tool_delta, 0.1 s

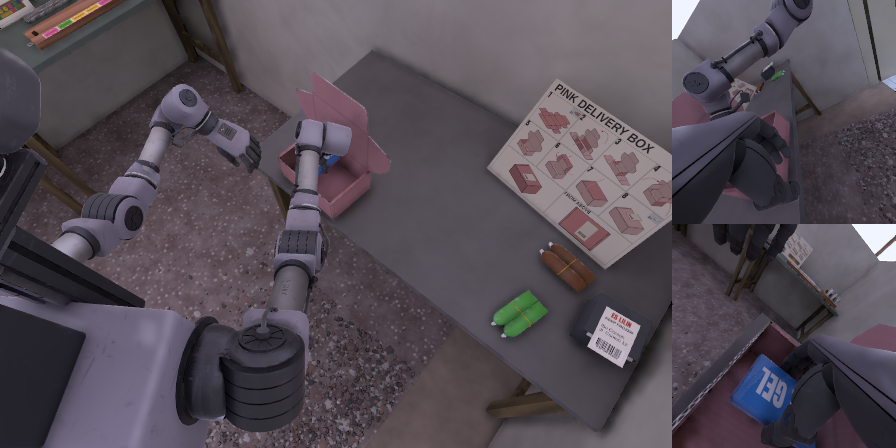R -124 941 711, 4 100 7, -68 -2 73, 69, tips 13 2 124, 24 86 125, 5 87 125, -14 87 121, -35 81 110. L -311 856 644, 7 100 3, -92 5 39, 31, tips 15 -23 124, 23 -70 125, 5 -70 125, -13 -70 122, -33 -71 109. Base. Camera 1810, -6 88 47, 100 6 0

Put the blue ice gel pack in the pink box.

R500499533500500500485t501520499i500490500m500494500r500497500l500500500 L500500500500500500501t500500500i500500500m500500501r500500500l500500500
